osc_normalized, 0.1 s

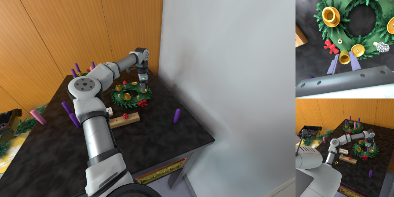R 821 -181 94, -1 -1 -100, 99 -13 0, 30. Base. Head -18 38. Camera 252 -27 470, 75 -25 -62, -31 -95 0

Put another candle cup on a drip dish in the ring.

[0.066, -0.027, -0.008, -0.002, -0.001, 0.213, 0.52, 0.000, 0.000, 0.000, 0.000, 0.000]
